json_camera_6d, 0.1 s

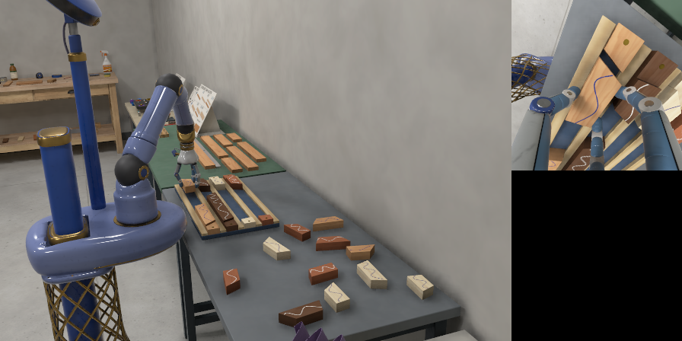R -284 50 2201, 3 95 32, 95 -13 28, 59, tips 0 -37 151, 33 19 151, -33 20 151. Base. Camera 807, -3 -95 -32
{"arm": {"position": [-0.284, 0.050, 2.201], "rotation": [-0.311, -0.290, 0.905, 0.950, -0.129, 0.285], "gripper": 0.059, "thumb": [0.000, -0.037, 0.151], "index": [0.033, 0.019, 0.151], "middle": [-0.033, 0.020, 0.151]}, "base": [0.000, 0.000, 0.000]}

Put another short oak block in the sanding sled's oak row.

{"arm": {"position": [-0.284, 0.055, 2.211], "rotation": [-0.311, -0.304, 0.900, 0.950, -0.130, 0.285], "gripper": 0.044, "thumb": [0.000, -0.032, 0.150], "index": [0.031, 0.016, 0.150], "middle": [-0.031, 0.016, 0.150]}, "base": [0.000, 0.000, 0.000]}
